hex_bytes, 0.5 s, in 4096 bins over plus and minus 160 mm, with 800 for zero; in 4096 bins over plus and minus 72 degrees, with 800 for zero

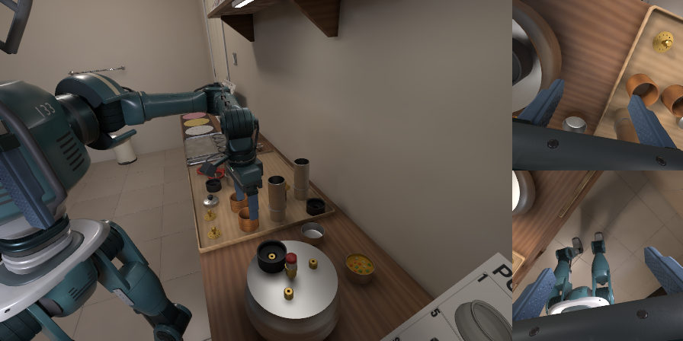R -221 120 108, 0 100 0, -31 0 -95, 110. L -52 360 483, -1 100 0, -41 0 91, 80. Base. Camera 1364, -4 48 88, 100 8 0

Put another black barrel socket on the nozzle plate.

8008008008008008000007F5DAD99F8027FC718466800800800
